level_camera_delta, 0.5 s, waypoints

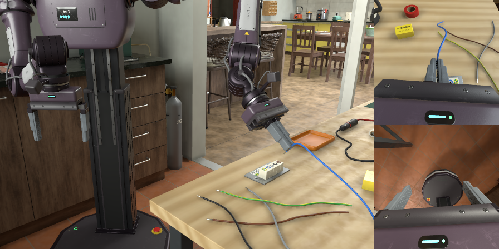R -312 301 787, 0 100 0, -100 0 4, 110. L 243 317 764, 49 62 -61, -80 5 -59, 3. Camera 1222, 0 33 94, 100 0 0

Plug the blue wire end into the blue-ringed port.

R500500500500500500500 L463501501464494475497
